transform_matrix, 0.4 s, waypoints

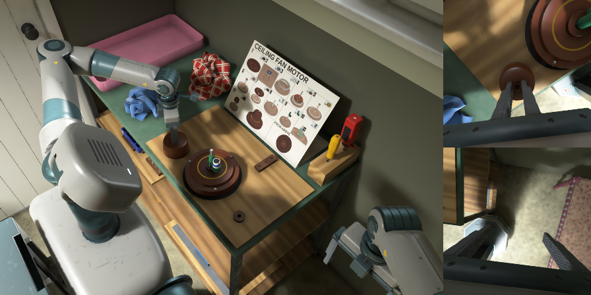R 448 -336 245, 0 0 -100, 0 -100 0, 128. L 443 415 79, 0 0 -100, -47 -88 0, 21. Base. Camera 28 -390 1075, 40 51 -76, 79 -62 0
right matrix: 1.000 -0.002 -0.001 0.448 -0.002 -1.000 0.001 -0.336 -0.001 -0.001 -1.000 0.245; gripper: 0.128
left matrix: 0.882 -0.471 0.000 0.443 -0.471 -0.882 0.003 0.415 -0.001 -0.003 -1.000 0.079; gripper: 0.021
base: 0.000 0.000 0.000

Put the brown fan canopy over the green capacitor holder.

right matrix: 1.000 -0.002 0.000 0.447 -0.002 -1.000 0.001 -0.336 0.000 -0.001 -1.000 0.245
left matrix: 0.881 -0.473 0.000 0.444 -0.473 -0.881 0.003 0.414 -0.002 -0.003 -1.000 0.102; gripper: 0.011
